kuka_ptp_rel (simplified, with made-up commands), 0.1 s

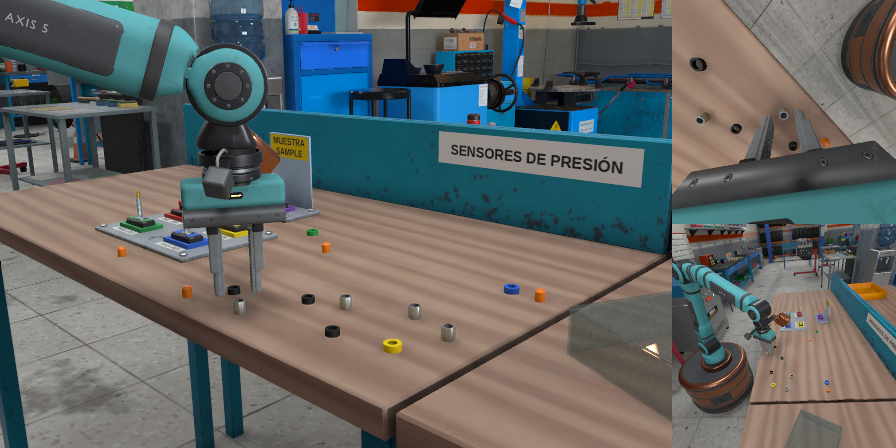R joints 12 9 100 0 71 -92, 719 -136 37, -1 0 -100, -99 17 1, 30. Camera 543 -873 296, 36 90 -25, 92 -38 -2

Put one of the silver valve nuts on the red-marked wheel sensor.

PTP_REL {A1 -0.03, A2 -0.14, A3 0.34, A4 -0.17, A5 -0.58, A6 1.40}
